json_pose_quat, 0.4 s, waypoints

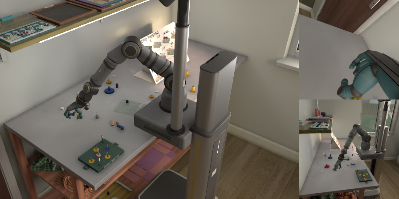R 481 316 51, 0 1 -100, 82 57 0, 18, tips 14 18 90, 14 61 92, 5 37 63. Base. Camera -664 1147 1110, 50 -65 -57, -79 -61 0
{"arm": {"position": [0.481, 0.316, 0.051], "rotation": [0.001, -0.462, -0.887, -0.003], "gripper": 0.018, "thumb": [0.014, 0.018, 0.090], "index": [0.014, 0.061, 0.092], "middle": [0.005, 0.037, 0.063]}, "base": [0.000, 0.000, 0.000]}

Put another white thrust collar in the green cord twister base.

{"arm": {"position": [0.644, 0.259, 0.040], "rotation": [0.000, -0.564, -0.826, -0.001], "middle": [0.005, 0.036, 0.063]}}
